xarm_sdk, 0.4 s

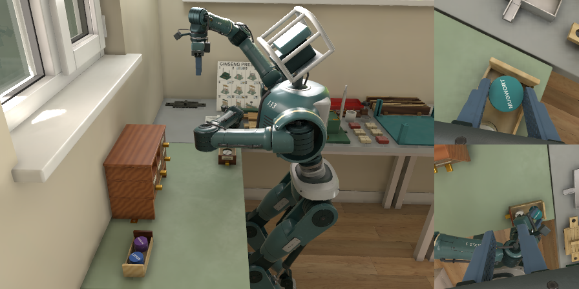R 399 -139 430, 1 0 -100, 0 -100 0, 27. L 274 -234 80, 13 -55 -83, -97 -23 0, 40. Base. Camera 292 1267 851, 2 -88 -47, -100 -3 1
right.set_servo_cartesian([398.5, -139.4, 430.2, -180.0, -0.4, 0.1])
right.set_gripper_position(212)
left.set_servo_cartesian([273.9, -233.6, 80.1, 179.8, -34.1, -76.3])
left.set_gripper_position(312)
base.move(0.0, 0.0, 0.0)

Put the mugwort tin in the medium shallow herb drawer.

right.set_servo_cartesian([398.4, -139.4, 430.2, -179.9, -0.5, 0.1])
left.set_servo_cartesian([274.1, -233.4, 75.0, 179.7, -33.9, -76.5])
left.set_gripper_position(242)
